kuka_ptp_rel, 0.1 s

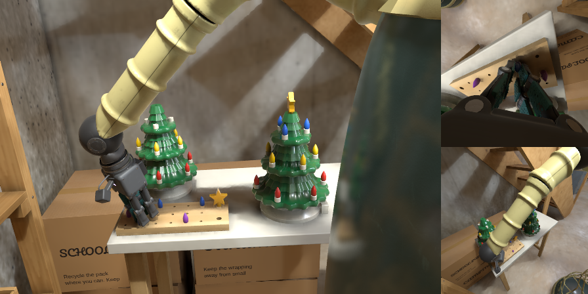R joints 119 -15 33 81 -51 -56 135, 775 136 43, 12 -29 -95, 94 35 0, 12. Torso joints 619. Base. Camera -21 276 504, 85 -37 -36, -42 -91 -6

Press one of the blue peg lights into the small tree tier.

PTP_REL {A1 0.61, A2 0.15, A3 0.23, A4 0.24, A5 0.32, A6 -0.28, A7 -0.23}
GRIP(0.2)
